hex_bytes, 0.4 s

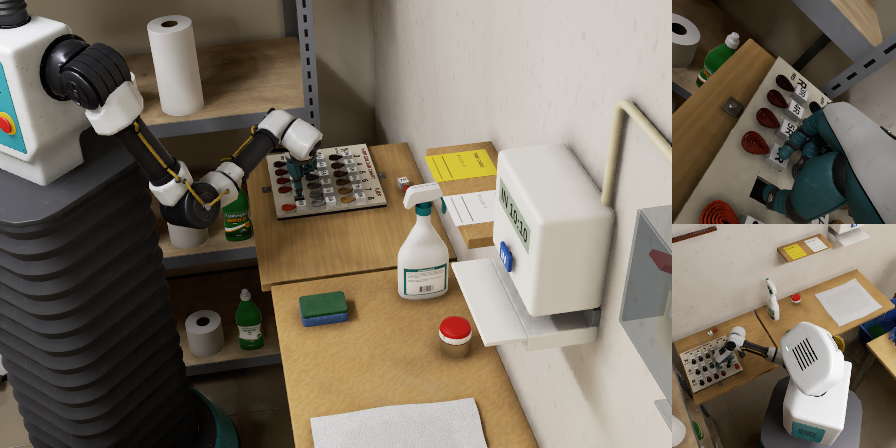R -153 1231 1890, 0 100 4, -15 -4 99, 17, tips 15 24 124, 15 68 124, 6 43 74, -10 41 66, -22 39 59. Base. Camera 2092, -3 58 81, 100 5 0

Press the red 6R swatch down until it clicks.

7F0823768800800800C2A8007D88007F8848814800800800800800800800800800800800800
